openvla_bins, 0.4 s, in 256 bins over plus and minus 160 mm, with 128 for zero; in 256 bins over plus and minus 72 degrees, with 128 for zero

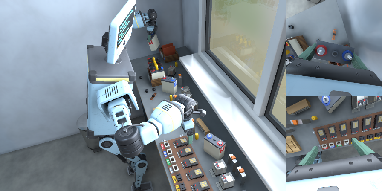R 215 190 1129, 15 74 65, 22 62 -75, 110. L 72 -497 1905, 0 69 72, 37 -67 64, 100. Base. Camera 1113, -15 -74 -65

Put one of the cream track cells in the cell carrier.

128 128 128 128 128 128 255 197 85 159 150 170 180 208 128 128 128
